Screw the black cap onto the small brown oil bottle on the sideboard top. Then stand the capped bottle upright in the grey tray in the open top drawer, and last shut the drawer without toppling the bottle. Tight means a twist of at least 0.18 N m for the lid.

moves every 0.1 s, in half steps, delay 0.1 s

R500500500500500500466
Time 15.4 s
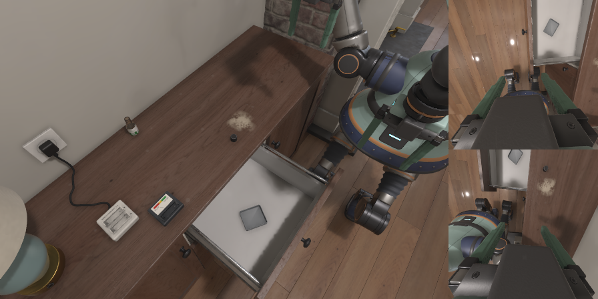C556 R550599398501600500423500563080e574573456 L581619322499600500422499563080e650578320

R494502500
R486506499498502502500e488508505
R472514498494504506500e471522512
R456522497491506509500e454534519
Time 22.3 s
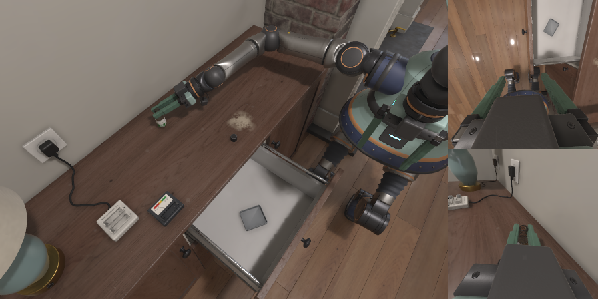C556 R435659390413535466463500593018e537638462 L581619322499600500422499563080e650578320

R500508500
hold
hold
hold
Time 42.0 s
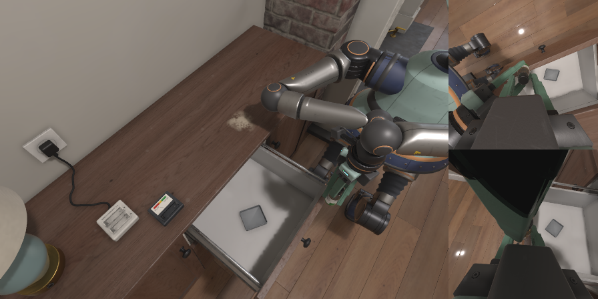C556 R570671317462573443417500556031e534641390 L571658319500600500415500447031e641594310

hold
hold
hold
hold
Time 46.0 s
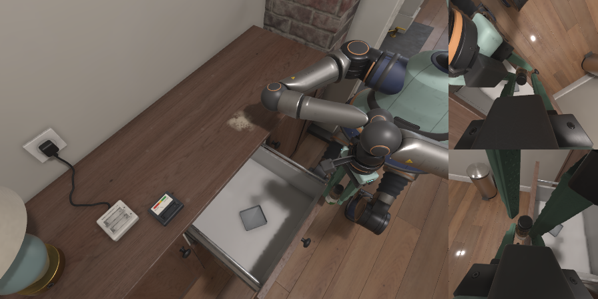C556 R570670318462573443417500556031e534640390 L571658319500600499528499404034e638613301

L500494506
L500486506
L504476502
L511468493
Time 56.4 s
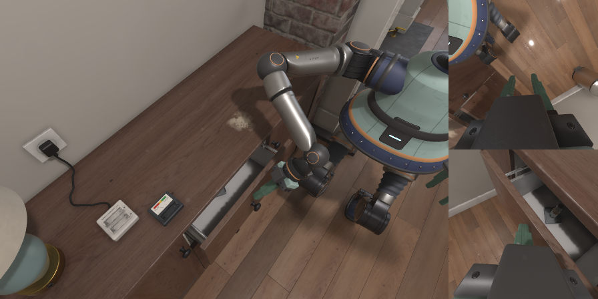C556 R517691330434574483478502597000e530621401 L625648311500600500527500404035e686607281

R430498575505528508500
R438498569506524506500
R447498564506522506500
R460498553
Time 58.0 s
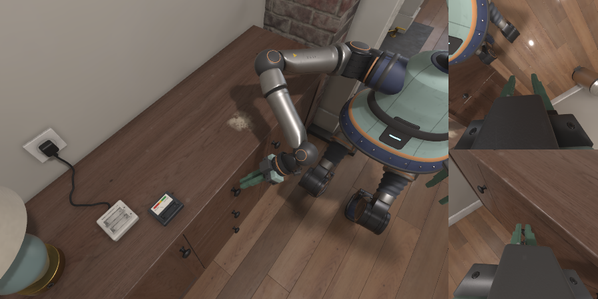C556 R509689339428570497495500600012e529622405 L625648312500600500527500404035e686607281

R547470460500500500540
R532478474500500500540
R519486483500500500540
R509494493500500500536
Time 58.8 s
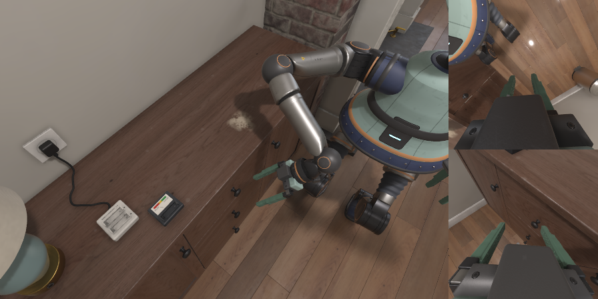C556 R519684331428570497496500600080e533618394 L625648312500600500527500404035e686607281

hold
hold
hold
hold
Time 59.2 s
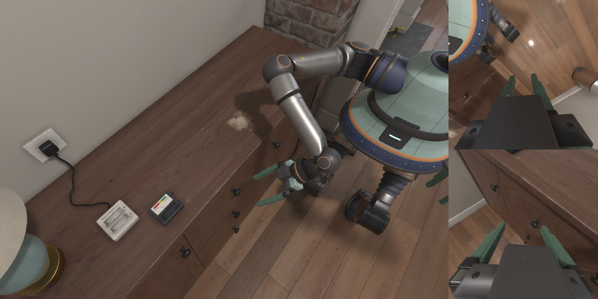C556 R519684331428570497496500600080e533618394 L625648312500600500528500404035e686607281

hold
hold
hold
hold
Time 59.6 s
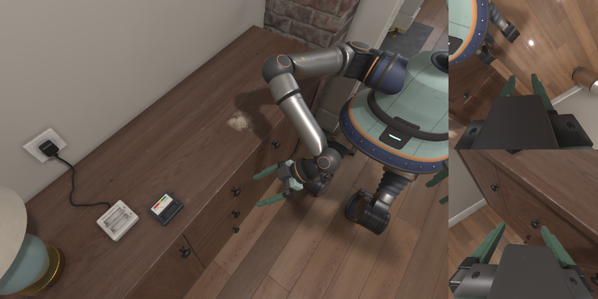C556 R519684331428570497496500600080e533618394 L625648312500600500528500404035e686607281

done
